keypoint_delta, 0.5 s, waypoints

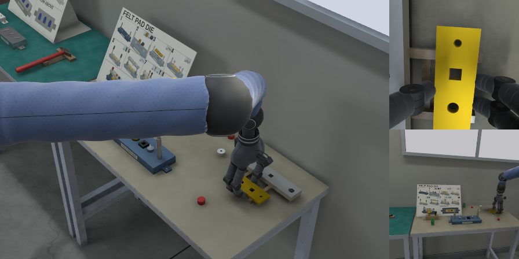R 158 1193 1217, 3 100 2, -75 4 -65, 44, tips 0 -34 177, 15 33 178, -15 33 178. Base. Camera 1221, 0 63 78, 100 0 0

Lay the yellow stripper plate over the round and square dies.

R500499500487502489513500510t500517495i500488497m500487497 B500500500
